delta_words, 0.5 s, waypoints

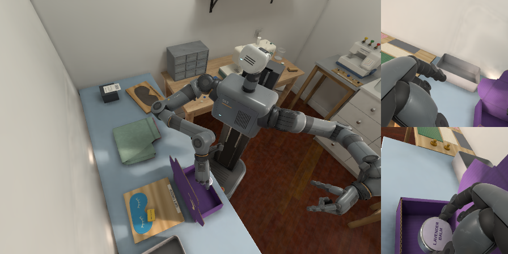R 129 894 377, 15 99 0, -10 1 -100, 29, tips 17 14 124, 26 74 125, 6 45 63, -14 43 57. L 506 701 246, -71 60 36, 45 0 89, 71, tips 17 13 122, 29 -105 124, 6 -44 75, -13 -40 67. Base. Camera 1046, 5 78 62, 100 -6 0

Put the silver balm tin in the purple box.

R right 3 down 16 near 14 tipnear 1 cw 1 tipright 1 close 15t503520497i498482496m500500500r500500500 L away 1 tipaway 0 close 1t500500500i500500500m500500500r500500500 B500500500
